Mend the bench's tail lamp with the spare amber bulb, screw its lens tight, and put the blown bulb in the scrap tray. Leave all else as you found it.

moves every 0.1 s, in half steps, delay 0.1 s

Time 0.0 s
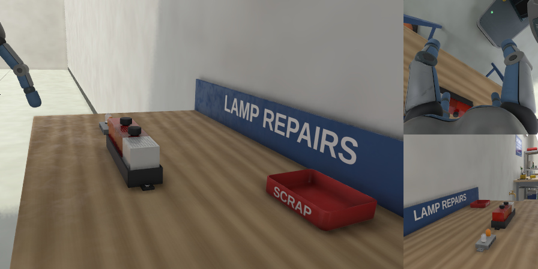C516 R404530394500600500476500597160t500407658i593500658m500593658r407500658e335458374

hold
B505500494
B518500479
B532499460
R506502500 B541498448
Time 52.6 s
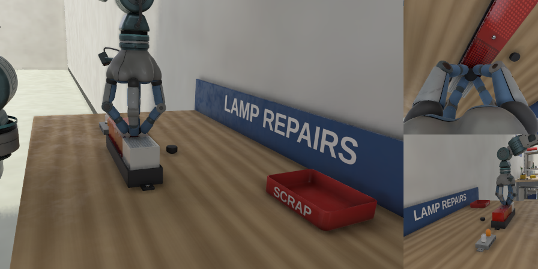C516 R467547425500600500597500526021t500480657i520500657m500520657r480500657e402458401

R500494500500376500500
R500494500500376500500
R500494500500376500500
R500494500500376500500
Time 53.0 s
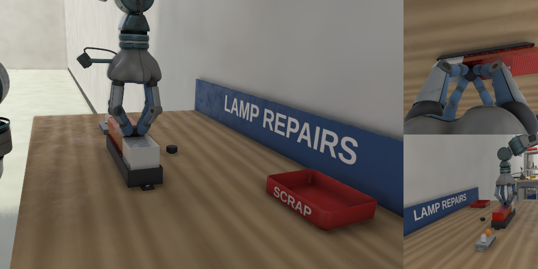C516 R467547425500600500540500591021t500480657i520500657m500520657r480500657e403458399

R500494500500374500500
R500494500500374500500
R500494500500376500500
R500492500500376500500
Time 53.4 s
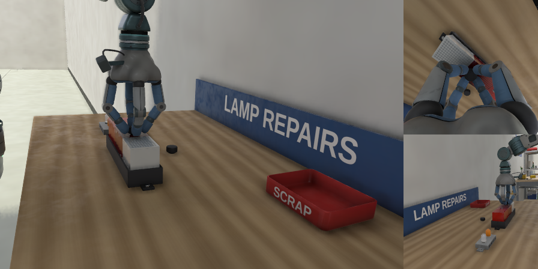C516 R467547425500600500454500589021t500480657i520500657m500520657r480500657e404458397

R500492500500376500500
R500494500500376500500
R500494500501384497500
R500494500501424497500
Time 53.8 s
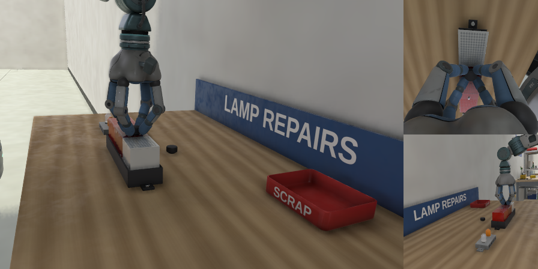C516 R467547425499600500402499520021t500480657i520500657m500520657r480500657e405459396

R500494500500470500500
hold
hold
R500496500t500514493i479500488m500478488r522500488
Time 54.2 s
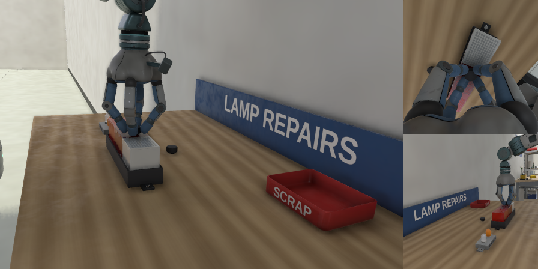C516 R467547425499600500400499497021t500480657i520500657m500520657r480500657e405459395

R500498500500506500500t500505498i492500497m500492497r508500497
R500500500500520500500t500499500i501500500m500501500r499500500
R500500500500538500500t500497500i503500500m500503500r497500500
R500500500500572500500t500495500i505500500m500505500r495500500
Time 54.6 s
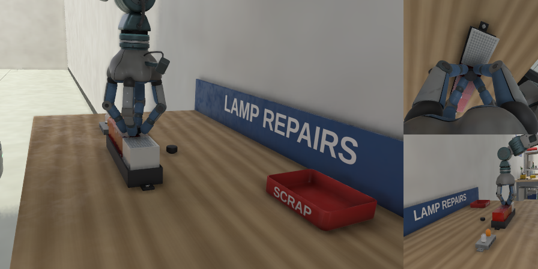C516 R467546425500600500400500507024t500479657i522500658m500522658r479500658e405459395

R500500500500604500500
R498500501500620500500e498498501
R498500501500624500500r498500500
R499500498500624500500t500499500i501500500m500501500
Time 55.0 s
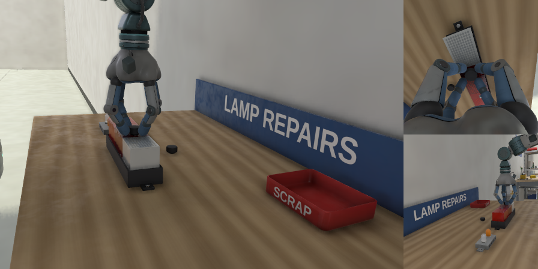C516 R467546425500600500431500572032t500474657i526500657m500526658r474500658e405458396

R500500500500624500500m500501500
R500500500501624502500i501500500
R500500500501624502500
R500500500501624502500
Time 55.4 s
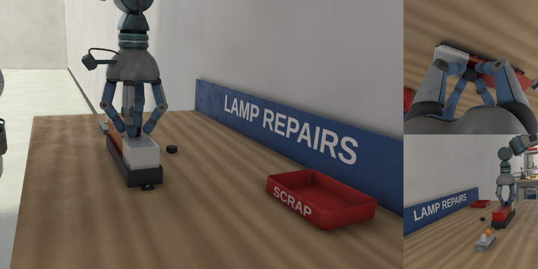C516 R467546425500600500513500599034t500473657i526500657m500526658r474500658e404458397

R500500500500626500500
R500500500498626501500
R500500500500624500500e499500509
R500500500500624500500
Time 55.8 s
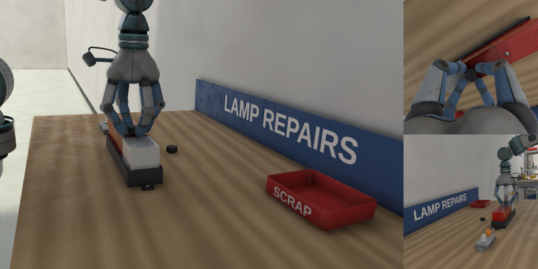C516 R467546425500600500586500552034t500473657i527500657m500527658r474500658e403458400

R499500498500624500500
R500500500500624500500
R501500502500624500500
R500498500500624500500
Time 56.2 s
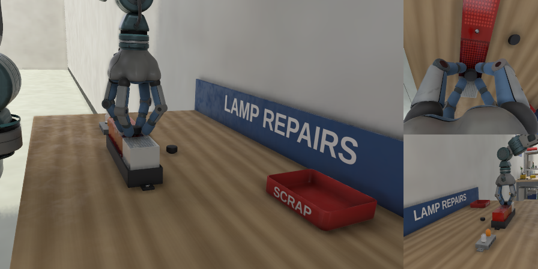C516 R467547425500600500594500466034t500473657i527500658m500527658r474500658e402458403

R500500500500624500500
R500500500500624500500
R499500498500624500500e494502517
R500500500500624500500
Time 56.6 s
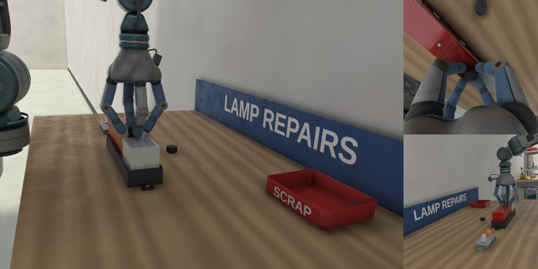C516 R467546425500600500532500405034t500473657i527500658m500527658r474500658e401458408

R500500500500624500500
R500498500500624500500
R500498500500616500500
R500500500500576500500
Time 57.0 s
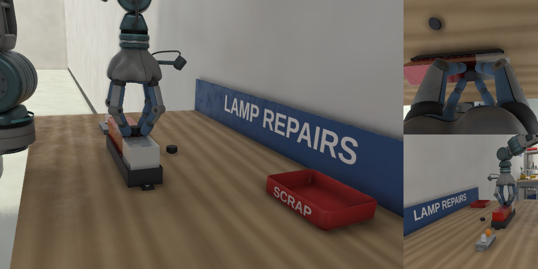C516 R467546425500600500446500416034t500473657i527500658m500527658r474500658e400458413

hold
hold
hold
hold
R500500500500496500500t500505500i495500500m500495500r505500500
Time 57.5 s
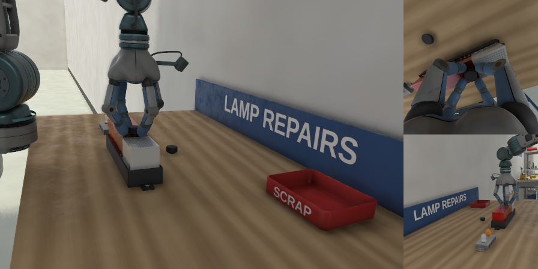C516 R467546425500600500429500430034t500473657i527500657m500527658r474500658e399458415

R500500500500490500500
R500500500500474500500t500505500i495500500m500495500r505500500
R500500500500456500500t500505500i495500500m500494500r505500500
R499498498500424500500t500501500i495500500m500497500r505500500e503500475
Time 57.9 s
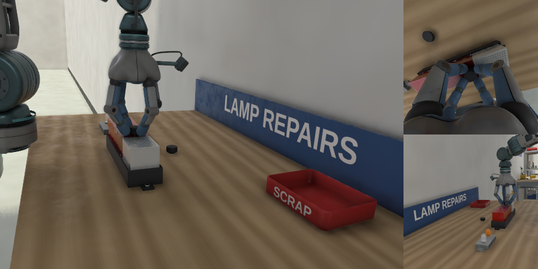C516 R467547425500600500435500424026t500478658i523500658m500523658r478500658e399458415

R500498500500396500500t500503498i494500497m500494497r506500497
R500500500500380500500t500511494i483500491m500483491r517500491
R500500500500378500500t500518490i474500484m500473484r526500484
R500498500500376500500t500519489i471500482m500471482r529500482
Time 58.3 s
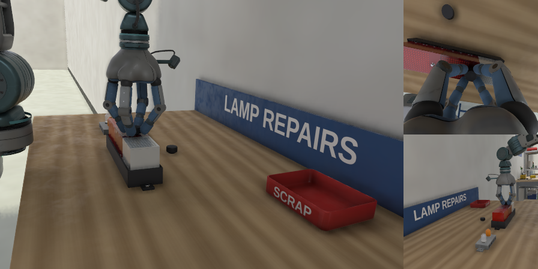C516 R467547425500600500497500400023t500479657i521500658m500521658r479500658e400458410

R500496500502376499500t500518490
R500496500502378499500i472500483
R500496500500378500500
R500496500500378500500
